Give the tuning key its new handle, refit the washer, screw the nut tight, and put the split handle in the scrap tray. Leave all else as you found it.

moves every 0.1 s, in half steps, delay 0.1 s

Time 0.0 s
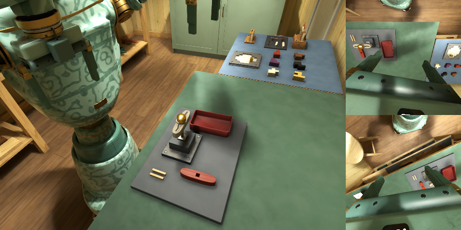C542 R441567344499600500560500580110e384525302 L518557402499600500561500579110e513519472

hold
B501500500
B505501500
R500500500 L500500500 B510502500
B515503500
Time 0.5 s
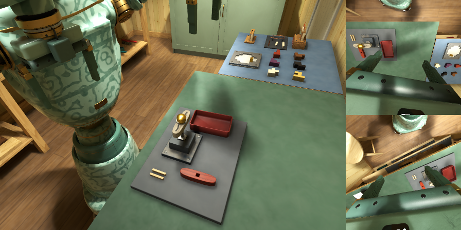C542 R442566343500600500560500580110e386525301 L519556402500600500561500579110e514519471

B519503500
B521504500
B522504500
B522504500
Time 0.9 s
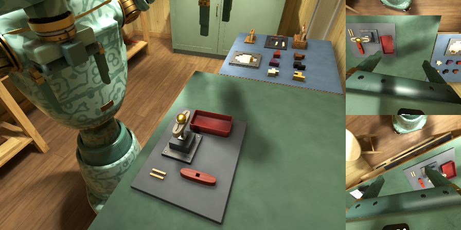C542 R450567339499600500560500580110e393525297 L528557398499600501561500579110e522519467

B521504500
L498498501 B519503500
B515502500
B510502500
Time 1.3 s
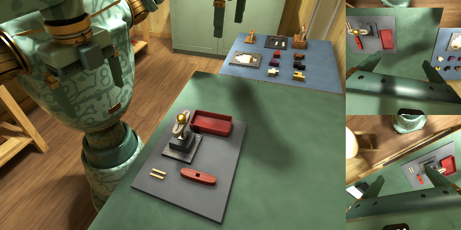C542 R458567335499600500560500580110e401525293 L535557394499600501561500579110e529519464

R496498502 B505501500
hold
hold
hold
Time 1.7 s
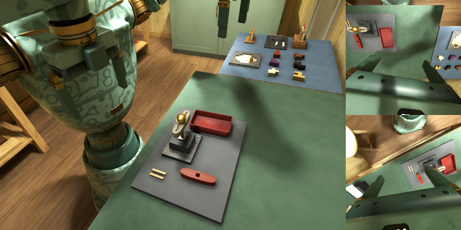C542 R459567335499600500560500580110e402525292 L536556393499600500561500579110e530519463

hold
R500504491500522500460 L490504489500526500460
R499510479500548500460 L478510477499556498460
R500514467500568500460 L468516466499582498460
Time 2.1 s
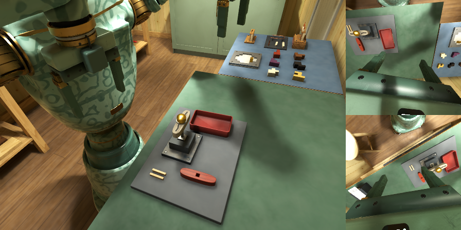C542 R459568333499600500572500569070e401526292 L534557391500600500575500566070e531521461

R500518462499580498474 L463518460500598500474
R502518462499586498500 L462518458500604500500
R501518460500588500500 L461518456500604500500e513544443
R499518461500586500500 L460520457500604500500e506534444
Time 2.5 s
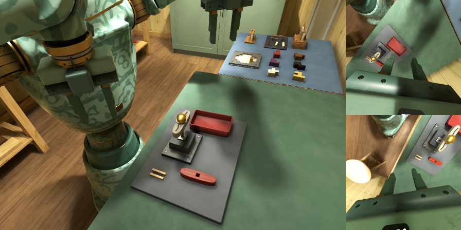C542 R459572324500600500599500515044e397530289 L526561382500600500600500498044e534528451

R499518461500586500500 L460520459500604500500e500520453
R499518461500586500500 L460518459500604500500e497516453
R499518461500586500500 L462518458500604500500e494520450
R501518460500588500500 L461520456500606500500e493518452
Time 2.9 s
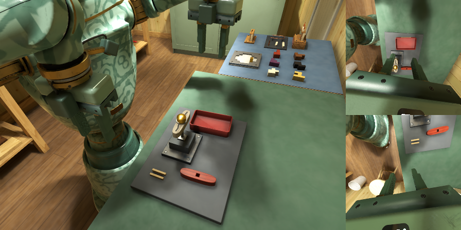C542 R459576316500600500588501453044e394535288 L518566373500600501570501429044e534533440

R502518462499588498500 L460518457499606498500e490518452
R500518462499586498500 L460520459499606498500e488522448
R499516461500586500500 L462518458500606500500e487524449
R499520461500586500500 L462520458500604500500e485518454
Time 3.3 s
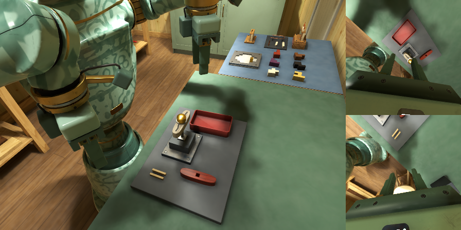C542 R459580307500600501543500410044e392540286 L510570364500600501500501400044e531537429

R503520459500588500500 L462522458500604500500e482520453
R502516462500586500500 L464524462500604500500e482530453
R499518465500584500500 L466534465500606500500e485540459
R501514469498570501500 L470542470498606501500e488542466
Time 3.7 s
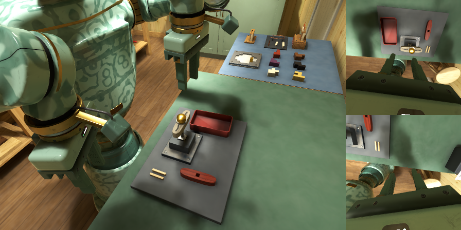C542 R460584299500600501480501402044e390544286 L502576356500600501430501428044e527543419

R500510478498550501500 L476546474498606501500e489544472
R499504489500526500500 L482552482500604500500e491552477
L488552488499600498500e493554486
L493546495500584500500e497548493
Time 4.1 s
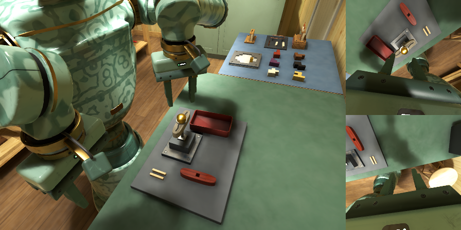C542 R460585296500600501458501409044e390546285 L499586351500600501400500496044e525553415

L495532498500562500500e500530500
L498518501498532501500e501514502
L500504500498510501500
hold
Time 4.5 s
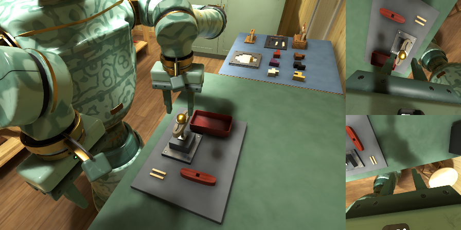C542 R460585296500600500458500409044e390545285 L498591351500600500403500525044e525557415

hold
L500506500500526500500
L501514502500552500500e499516498
L501518502500566500500e499520498
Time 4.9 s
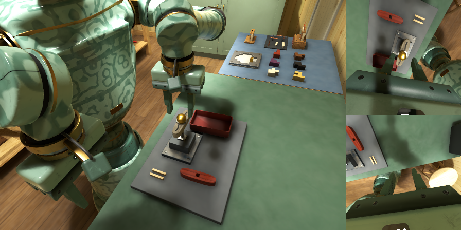C542 R460585296500600500458500409044e390545285 L498592351499600500409499542044e525559414

L500518500499568498500e499518498
L500514500500560500500e496518497
L500512500502548499500
L500508500500536500500
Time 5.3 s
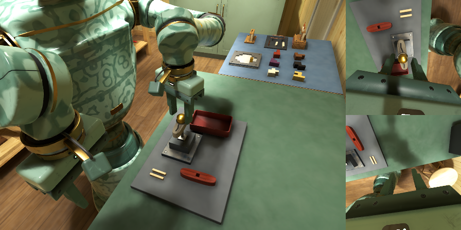C542 R460585296500600500458500409044e390545285 L499596350500600500436500576044e525563414

R500500500500502500500 L500506500500526500500
L501504502500514500500
hold
hold
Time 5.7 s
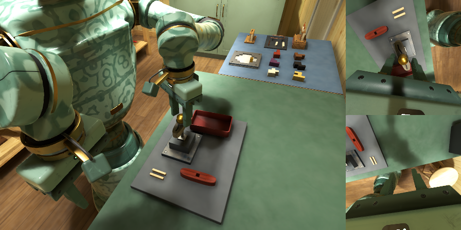C542 R460585296500600500458500409044e390545285 L499597350500600500446500584044e524566414

hold
hold
R499498503500532500500 L500498500500496500460
R499498503500564500500 L500498500500486500460
R498500501500580500500 L498498501500450500468
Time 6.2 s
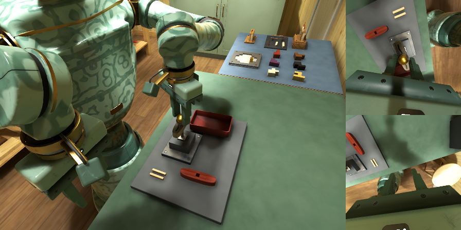C542 R460585296500600500439500421044e390546285 L499597350500600500442500582023e524565414

R498500501500584500500 L498498501500410500500
R500500500500584500500 L498498501500388500500
R499500503500586500500 L498498501499380498500
R500498500500586500500 L499498503499378498500
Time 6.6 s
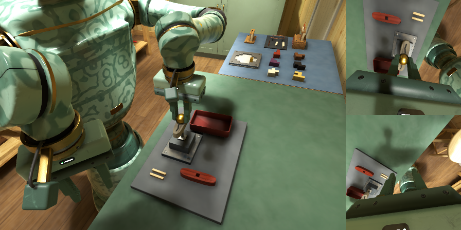C542 R460585296500600500404500472044e391549285 L499597350500600500402500520022e526556416

R498498501501584502500 L501498502500378500500e503460507
R498500501501584502500 L500498500498380501500
R499500503500580500500 L498496501500378500500
R499498503500550500500 L498496501500378500500
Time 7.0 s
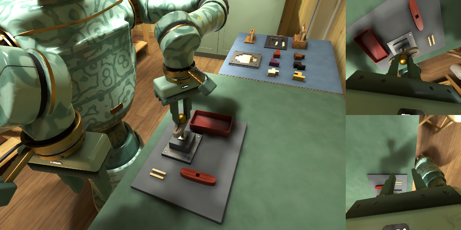C542 R460585296500600500405500532044e391552285 L499597350500600500423500436022e527547417

R500498500500520500500 L498496501500378500500
L498496501500378500500
L498496501500378500500
L498496501500378500500
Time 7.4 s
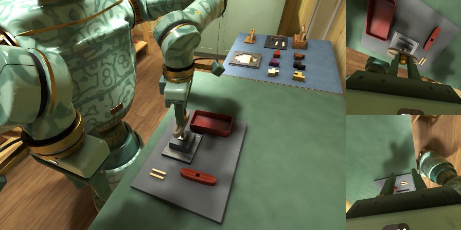C542 R460585296500600500409500541044e392552285 L499597350500600500502500400022e525537418

L498496501498378501500
L500496500498378501500
L499496498500378500500e477450498
L499496498500378500500
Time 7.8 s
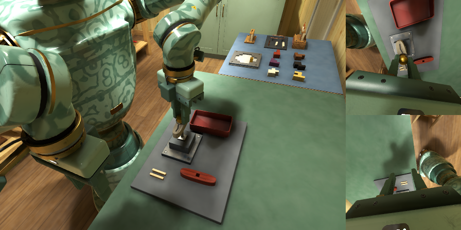C542 R460585296500600500408500540044e392552285 L499597350499600500580501440022e521528418

L498494501500380500500
L498494501498378501500
L498496501498378501500e475462499
L498496501500378500500e488484497
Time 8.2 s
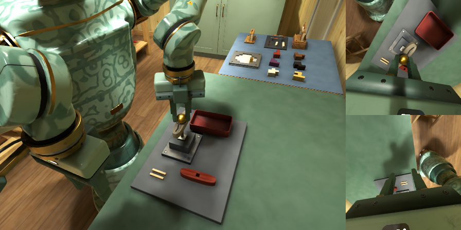C542 R460585296500600500408500540044e392552285 L499597350500600500597500524022e516519417

L498496501500378500500e497498499
L498496501499378503500e501500502
L498496501499386503500e504502503
L498496501498428501500
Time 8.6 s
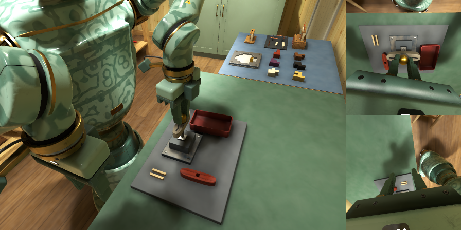C542 R460585296500600500408500540044e392552285 L499597350500600501544499590022e515518417

L498498501498472501500
R498500501
hold
L497498499500508500512
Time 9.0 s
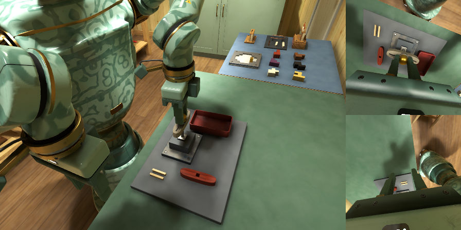C542 R460585296500600500408500540044e392552285 L499597351500600500532500595022e515518417

L497498499500548500500
L498498501500594500500
L504500503500616500500
L503500501500620500500
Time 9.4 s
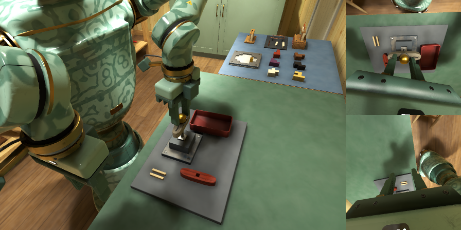C542 R460585296500600500408500540044e392552285 L499596350500600500578500562034e520524418

L501500502500622500500
L498500501502624499500
L498500501501622497500
L498502501499622498500
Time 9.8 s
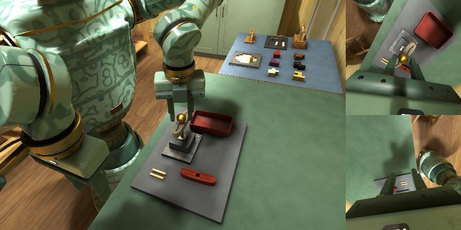C542 R460585296500600500408500540044e392552285 L499596350500600500597500478034e524535418

L499500503500622500500
L501500502502620499500
L500500500502622499500
L498500501500622500500
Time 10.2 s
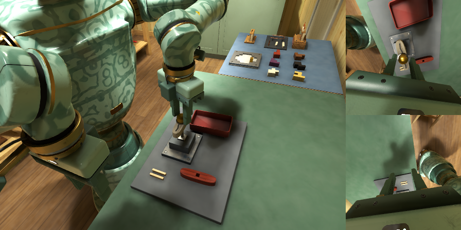C542 R460585296500600500408500540044e392552285 L499596350500600500543500410034e526545417

L498500501500622500500
L499500503500622500500
L499500503499622498500
L498500501499622498500e496550491
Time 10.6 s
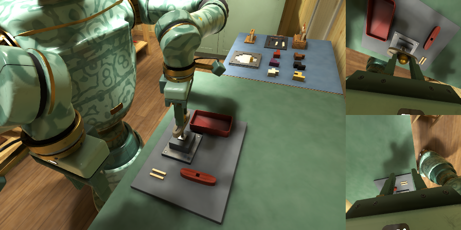C542 R460585296500600500408500540044e392552285 L499596350500600500457500410034e527554416

L498500501502622499500
L498500501502620499500
L500500500500622500500e493528495
L498500501500622500500e496514497
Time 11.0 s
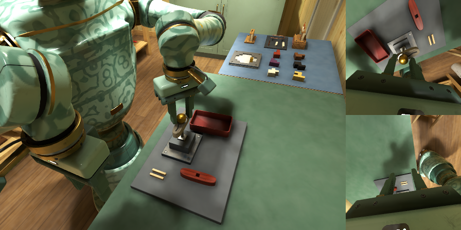C542 R460585296500600500408500540044e392552285 L499596350500600500402500478034e525563414

L498500501500622500500e497504499
L498500501500622500500e500502500
L501498502500622500500e499506498
L501498502500614500500
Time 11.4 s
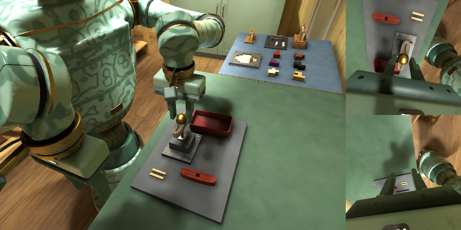C542 R460585296500600500408500540044e392552285 L499596350500600500422500562034e525564414

L500498500500572500500
L498500501500528500500
hold
hold
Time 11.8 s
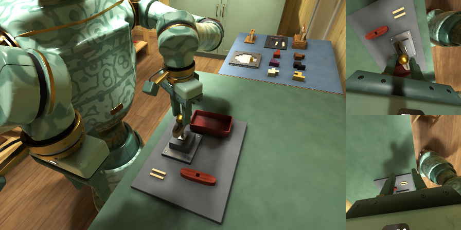C542 R460585296500600500408500540044e392552285 L499596350500600500446500584034e524566414

L500500500500494500477
L498500501500484500500
L499498503500448500500
L499498503500410500500
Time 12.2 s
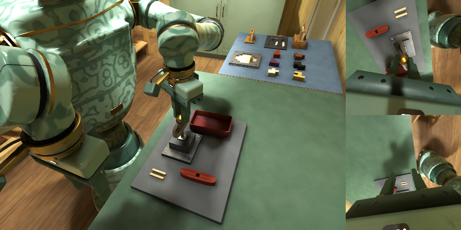C542 R460585296500600500408500540044e392552285 L499596350500600500438500579022e524566414

L501498502500388500500
L498498501500382500500
L498498501500380500500
L498496501500378500500
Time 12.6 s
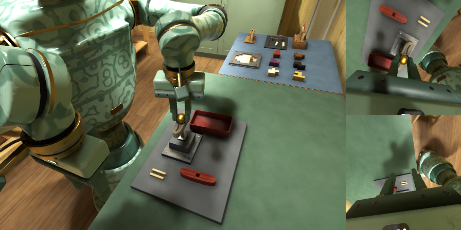C542 R460585296500600500408500540044e392552285 L499597350500600500400500498022e527555416

L498496501500378500500
L499496503500378500500
L499496503500378500500
L500496500500378500500
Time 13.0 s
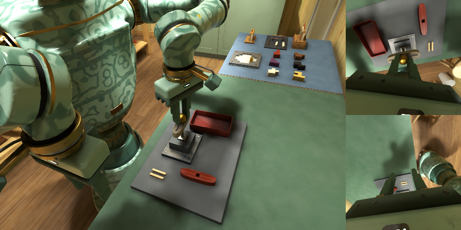C542 R460585296500600500408500540044e392552285 L499597351499600500439500421022e527544418

L500496500500378500500
L498496501500378500500
L498496501500378500500
L498496501500378500500
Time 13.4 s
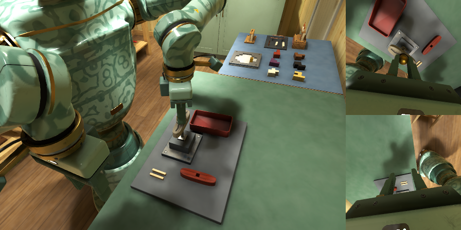C542 R460585296500600500408500540044e392552285 L499597351499600500525500403022e524534418

L499496503500380500500
L499496503500380500500
L498496501500378500500
L498494501500378500500
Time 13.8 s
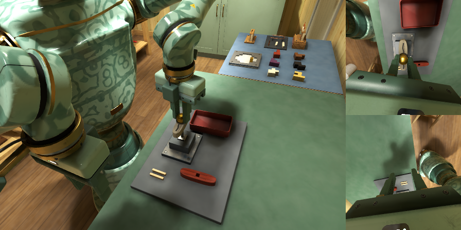C542 R460585296500600500408500540044e392552285 L499597351500600500591500459022e520525418

L498494501500378500500e465446497
L499496503498378501500e477464498
L499496503498378501500e491486500
L499496503498378501500e498496501
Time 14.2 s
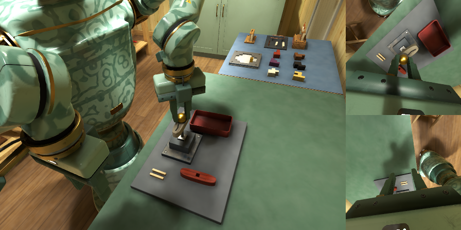C542 R460585296500600500408500540044e392552285 L499597351500600500589500545022e516518417

L498496501501378502500e498498501
L498496501501386502500e501500502
L498498501500426500500
L499498503498472501500e504502503
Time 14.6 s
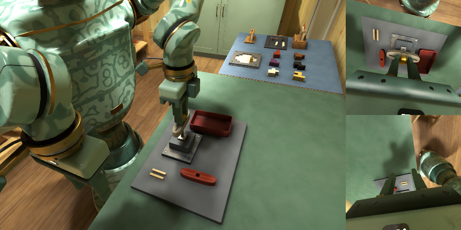C542 R460585296500600500408500540044e392552285 L499596351500600501534500594022e515518417

hold
L498498501500500500500
hold
hold
